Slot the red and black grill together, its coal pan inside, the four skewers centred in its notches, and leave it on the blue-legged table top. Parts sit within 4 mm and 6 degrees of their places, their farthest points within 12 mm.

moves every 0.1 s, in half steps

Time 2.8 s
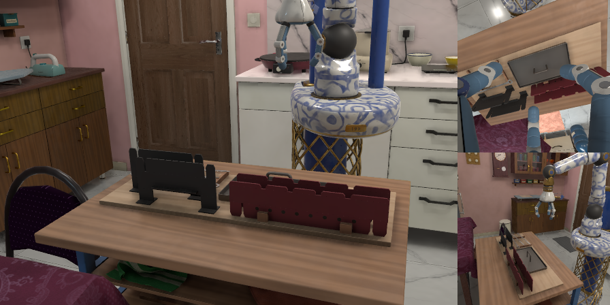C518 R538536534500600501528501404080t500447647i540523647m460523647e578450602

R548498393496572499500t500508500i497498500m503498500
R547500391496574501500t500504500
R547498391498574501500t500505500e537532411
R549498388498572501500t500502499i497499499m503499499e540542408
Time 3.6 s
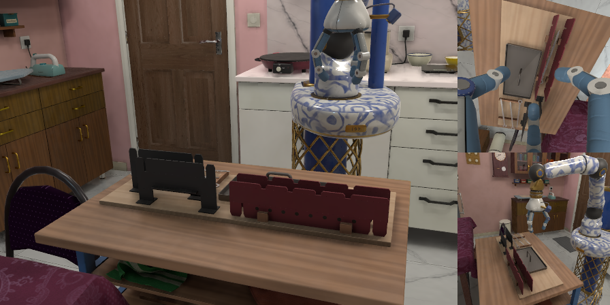C518 R559540487500600501432500427067t500457647i535520646m465520646e591467563

R541576405498560501500
R532600427497552499500
R523616447496544499500
R513618467496528501500
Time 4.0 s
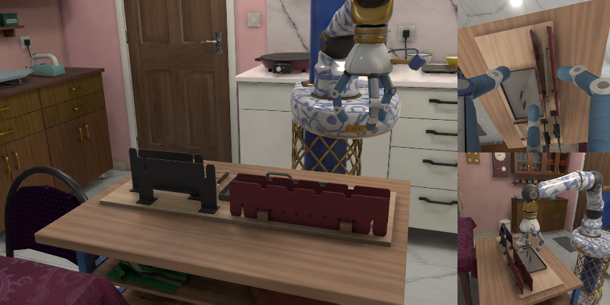C518 R566561473500600501411500454070t500457646i537521646m463521646e594482549

R507614481498512501500e514552466
R503588491
R501560496
R500528500
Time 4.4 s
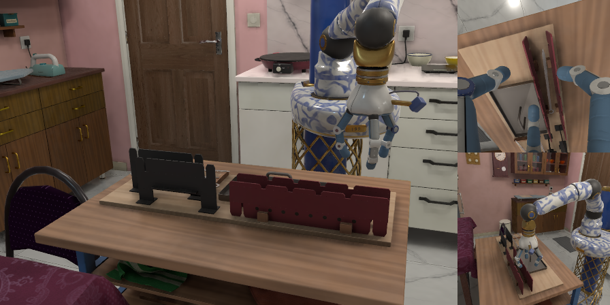C518 R566578471500600501410500457070t500457646i537521646m463521646e596491543

hold
hold
hold
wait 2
B502497496
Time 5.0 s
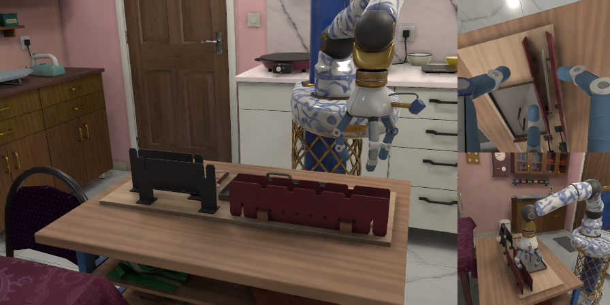C518 R566578471500600500410500457070t500457646i537521646m463521646e596491543

B507488483
B514475464
R493502498 B520464448
B524457438
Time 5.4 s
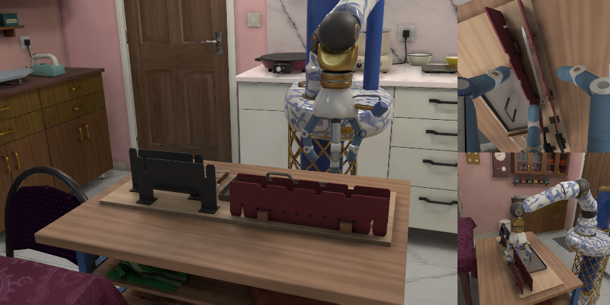C518 R543578469500600500406500465070t500457646i537521646m463521646e579491538

B524455435
B523457438
B519464448
B514475465
